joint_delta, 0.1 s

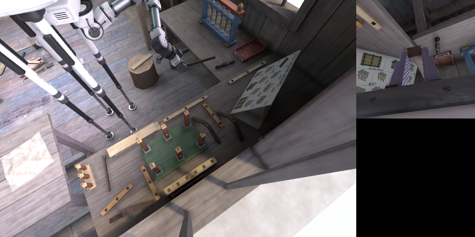R joints -23 105 97 118 -68 -85 -106, 712 -236 219, 54 7 -84, -13 99 0, 21. Torso joints 671. Base. Camera 586 -932 956, 3 43 -90, 98 -19 -6

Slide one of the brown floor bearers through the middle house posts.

R500488510580539548548479 B500500500
